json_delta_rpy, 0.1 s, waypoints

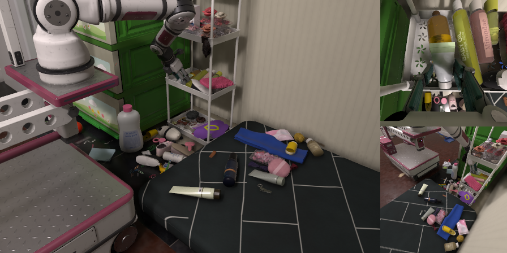R 1008 140 307, 55 0 -84, 0 -100 0, 47. Camera -72 -938 973, 62 59 -52, 69 -73 0

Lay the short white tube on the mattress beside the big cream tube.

{"arm": {"position": {"x": -0.1, "y": -0.1, "z": -0.8}, "rotation": {"roll": 0.3, "pitch": -0.3, "yaw": -0.3}, "grip": 0.06}}
